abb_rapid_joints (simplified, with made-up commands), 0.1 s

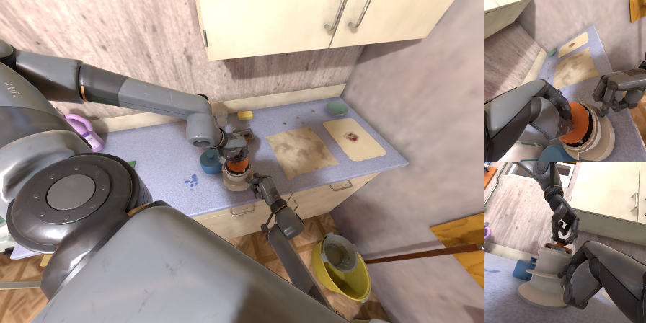R joints -1 13 -55 88 -19 17 46, 408 170 60, 21 82 -53, 52 36 78, 0, tips 24 44 80, 24 51 125, 6 44 75, -13 40 67. L joints 88 104 -110 132 -119 30 -137, 423 235 154, 0 0 -100, -95 32 0, 19, tips 17 -30 123, 25 -63 125, 6 -68 124, -14 -43 56. Torso joints 778. Base. Head 30 54. Camera 112 36 644, 51 29 -81, 50 -87 0
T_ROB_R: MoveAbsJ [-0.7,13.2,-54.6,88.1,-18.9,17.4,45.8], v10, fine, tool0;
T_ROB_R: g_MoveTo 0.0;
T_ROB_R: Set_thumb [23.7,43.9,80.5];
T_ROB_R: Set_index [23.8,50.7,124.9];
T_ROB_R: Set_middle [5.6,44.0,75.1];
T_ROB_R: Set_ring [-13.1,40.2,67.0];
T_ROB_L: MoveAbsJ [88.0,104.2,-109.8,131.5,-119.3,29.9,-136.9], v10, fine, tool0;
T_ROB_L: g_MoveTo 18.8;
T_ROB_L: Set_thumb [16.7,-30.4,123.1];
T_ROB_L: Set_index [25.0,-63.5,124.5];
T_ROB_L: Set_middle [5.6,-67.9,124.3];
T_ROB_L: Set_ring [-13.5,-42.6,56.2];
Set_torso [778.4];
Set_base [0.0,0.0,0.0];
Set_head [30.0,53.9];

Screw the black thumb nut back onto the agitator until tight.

T_ROB_R: MoveAbsJ [-0.5,12.9,-54.7,86.5,-18.9,17.2,45.4], v100, fine, tool0;
T_ROB_R: Set_thumb [23.7,44.1,80.1];
T_ROB_R: Set_index [22.8,40.7,120.9];
T_ROB_R: Set_middle [5.6,43.3,75.0];
T_ROB_R: Set_ring [-12.6,39.7,67.2];
T_ROB_L: MoveAbsJ [88.1,104.1,-109.8,131.3,-118.3,30.1,-137.2], v20, fine, tool0;
T_ROB_L: g_MoveTo 20.3;
T_ROB_L: Set_thumb [16.4,-29.7,123.0];
T_ROB_L: Set_index [24.9,-63.8,124.3];
T_ROB_L: Set_middle [5.6,-68.3,124.0];
T_ROB_L: Set_ring [-13.4,-42.1,56.6];
